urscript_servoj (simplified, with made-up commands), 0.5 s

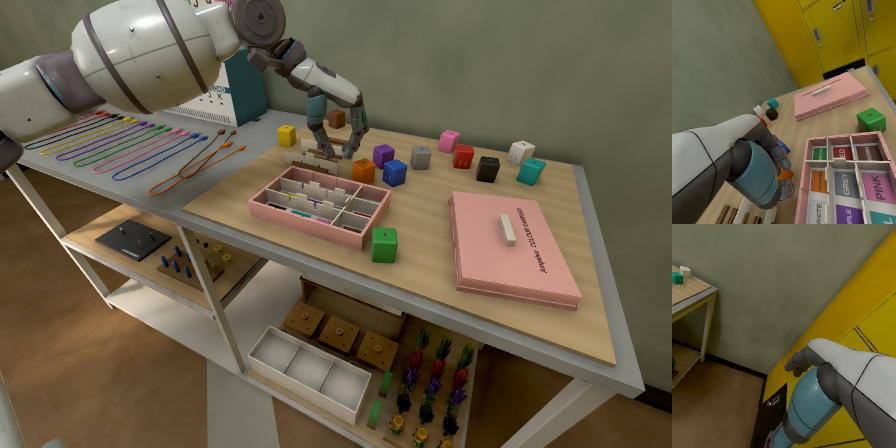R joints 43 98 18 109 92 -76 22, 635 -538 248, 0 0 -100, 100 0 0, 119, tips 21 -14 152, 30 130 154, 6 130 155. L joints 115 81 -65 107 106 -65 -19, 688 419 110, 4 -6 -100, -73 68 -7, 16, tips 21 -40 153, 29 -76 155, 6 -76 154. Torso joints 271. Base. Head 40 39. Camera 246 55 380, 59 50 -63, 64 -77 0
right: servoj([0.7559, 1.7084, 0.3109, 1.8969, 1.6143, -1.3226, 0.3767])
right: rq_move(0)
right: set_thumb([0.021, -0.014, 0.152])
right: set_index([0.030, 0.130, 0.154])
right: set_middle([0.006, 0.130, 0.155])
left: servoj([2.0062, 1.4164, -1.1367, 1.8660, 1.8422, -1.1287, -0.3278])
left: rq_move(221)
left: set_thumb([0.021, -0.040, 0.153])
left: set_index([0.029, -0.076, 0.155])
left: set_middle([0.006, -0.076, 0.154])
set_torso([0.271])
set_base([0.000, 0.000, 0.0000])
set_head([0.6986, 0.6815])

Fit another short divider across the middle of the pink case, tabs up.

right: servoj([0.7548, 1.7095, 0.3109, 1.8967, 1.6149, -1.3217, 0.3769])
left: servoj([2.0081, 1.4050, -1.1358, 1.8207, 1.5791, -1.0981, 0.0382])
left: set_thumb([0.022, -0.039, 0.153])
set_head([0.6961, 0.6821])
